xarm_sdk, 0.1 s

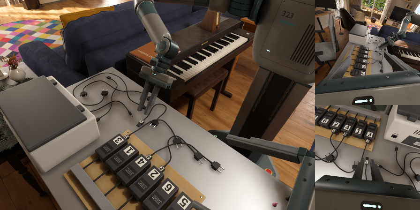R 523 -327 67, 58 10 -81, 17 -99 0, 24. L 696 65 309, -2 -88 -48, -93 -16 34, 128. Camera 913 102 647, -54 -49 -69, -70 71 4
right.set_servo_cartesian([523.4, -326.7, 67.5, -179.9, -36.2, 9.7])
right.set_gripper_position(159)
left.set_servo_cartesian([695.7, 65.3, 308.8, 144.7, -54.3, -50.1])
left.set_gripper_position(850)

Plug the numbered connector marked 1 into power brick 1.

right.set_servo_cartesian([527.1, -326.5, 47.4, -179.9, -36.1, 9.7])
left.set_servo_cartesian([695.5, 65.2, 308.9, 144.7, -54.4, -50.1])
